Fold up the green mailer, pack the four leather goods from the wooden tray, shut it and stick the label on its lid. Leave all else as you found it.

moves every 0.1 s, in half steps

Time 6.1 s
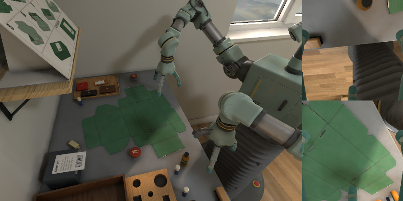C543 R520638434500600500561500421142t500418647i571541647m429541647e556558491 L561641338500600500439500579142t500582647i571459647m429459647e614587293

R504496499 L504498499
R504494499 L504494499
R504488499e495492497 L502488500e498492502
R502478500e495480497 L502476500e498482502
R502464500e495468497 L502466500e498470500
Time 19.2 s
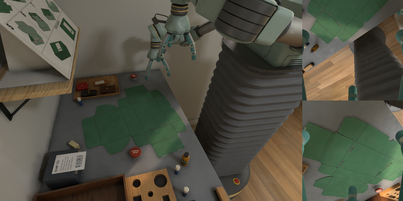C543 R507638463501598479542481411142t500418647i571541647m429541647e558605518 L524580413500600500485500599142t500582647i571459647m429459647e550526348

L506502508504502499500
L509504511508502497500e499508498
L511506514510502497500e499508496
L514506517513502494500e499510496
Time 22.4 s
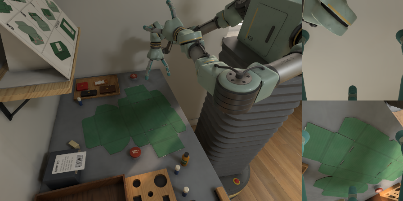C543 R507638463501598479542481411142t500418647i571541647m429541647e558605518 L512564454457502590413524458142t500582647i571459647m429459647e553565333

L518518503504472441500e493518523
L532520505498478443500e493520523
L542526502493482447500e493514526
L554536500487486449500e491510525
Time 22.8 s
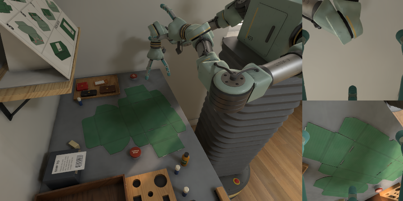C543 R507638463500598479542481411142t500418647i571541647m429541647e558605518 L515569455447518583434553447142t500582647i571459647m429459647e552568337

L561544493483488452500e493508521
L555556476478486453500e498518514
L533574448477478452500e510538500
L508596417475470449500e525560483
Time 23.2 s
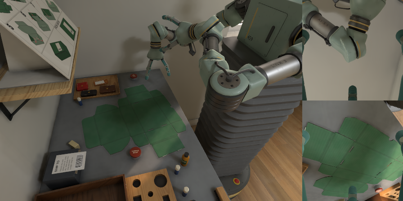C543 R507638463501598479542481411142t500418647i571541647m429541647e558605518 L524579451449542575456562435142t500582647i571459647m429459647e552571339

L492612394475462449500e536574469
L492620381475460449500e544574465
L502620381475462453500e548572464
L515614384475466456500e549566466
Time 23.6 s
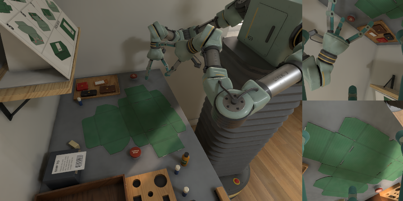C543 R507638463501598479542481411142t500418647i571541647m429541647e558605518 L522597434450565558487561422142t500582647i571459647m429459647e559584334

L524606389475470459500e549562469
L532596395475474462500e547556473
L535586403475478466500e547550475
L537576409477482467500e544544478
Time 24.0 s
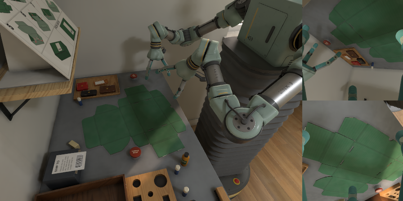C543 R507638463501598479542481411142t500418647i571541647m429541647e558605518 L527618413462585537518546413142t500582647i571459647m429459647e567594328

L541568416479484471500e542538479
L541560424482486474500e540534483
L539552433483488478500e536530484
L537542440484492480500e533524487
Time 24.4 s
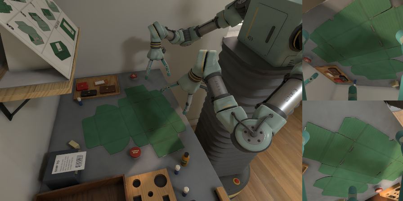C543 R507638463501598479542481411142t500418647i571541647m429541647e557605518 L534630399474593524532532411142t500582647i571459647m429459647e575601325

L533536448486494483500e528520490
L529528456489496486500e525518493
L524524463491496489500e521514494
R503498500 L520518471493496491500e515510496
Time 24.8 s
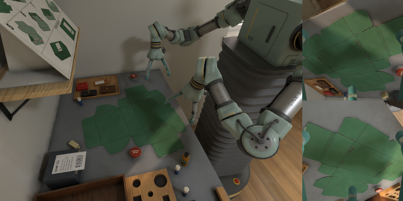C543 R507638463501598479542481411142t500418647i571541647m429541647e558605518 L539636390482597517538522410142t500582647i571459647m429459647e580604322

L515512480e510506497
L511506488496498495500e504504499
hold
L503498498
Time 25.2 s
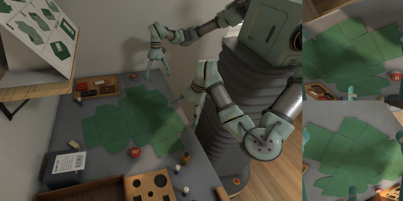C543 R507638463501598479542481411142t500418647i571541647m429541647e558605518 L541638388485598514539519410142t500582647i571459647m429459647e582605322

hold
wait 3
L503496500
L506494501
hold
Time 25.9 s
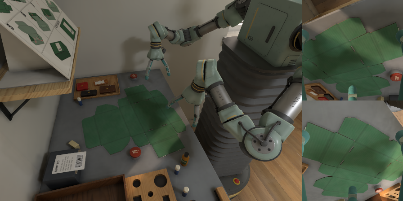C543 R507638463501598479542481411142t500418647i571541647m429541647e558605518 L541638387485598514540519410142t500582647i571459647m429459647e581605322

hold
L502498499
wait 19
E502500
E517503
